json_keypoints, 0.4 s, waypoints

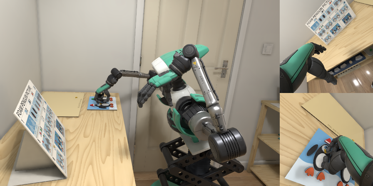R 543 -339 24, -9 0 -100, 100 0 -9, 5, tips 18 33 106, 18 62 109, 6 44 74, -10 40 66, -21 39 59. L 339 330 272, 1 0 -100, -100 1 -1, 96, tips 15 12 123, 21 -106 124, 4 -106 125, -13 -107 122, -28 -104 102. Base. Camera 528 1135 561, -15 -94 -29, -99 13 7
{"right": {"points": [554.2, -338.9, 143.8, 530.3, -339.3, 25.5, 555.7, -339.2, 23.1], "thumb": [17.7, 32.7, 106.2], "index": [17.8, 62.4, 109.0], "middle": [6.1, 43.9, 74.2], "ring": [-10.1, 39.9, 65.7], "little": [-21.2, 39.0, 59.5]}, "left": {"points": [337.6, 330.5, 392.3, 280.7, 330.8, 271.8, 396.7, 330.1, 272.9], "thumb": [15.1, 12.0, 123.1], "index": [21.1, -105.7, 124.2], "middle": [4.0, -106.2, 125.3], "ring": [-12.5, -106.9, 121.5], "little": [-28.1, -104.4, 102.2]}, "base": [0.0, 0.0, 0.000]}

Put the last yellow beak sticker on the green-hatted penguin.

{"right": {"points": [595.4, -374.6, 170.4, 572.3, -375.1, 51.9, 600.2, -375.0, 49.7], "thumb": [17.8, 31.0, 106.3], "index": [17.8, 63.4, 108.0], "middle": [6.1, 43.9, 74.3], "ring": [-10.2, 39.8, 65.7], "little": [-20.9, 39.0, 59.5]}, "left": {"points": [337.5, 330.5, 392.6, 280.7, 330.8, 272.0, 396.7, 330.1, 273.2]}, "base": [0.1, 0.0, 0.000]}
